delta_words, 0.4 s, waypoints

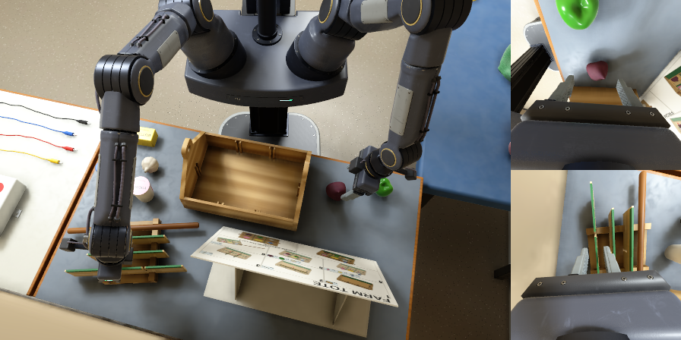R -377 980 220, -31 95 -1, -4 0 100, 29. L 220 1008 445, -33 94 10, -27 1 -96, 81. Base. Camera 1892, -3 90 43, 100 3 0

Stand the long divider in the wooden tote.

R left 1 down 50 away 1 cw 1 L right 0 B500500500
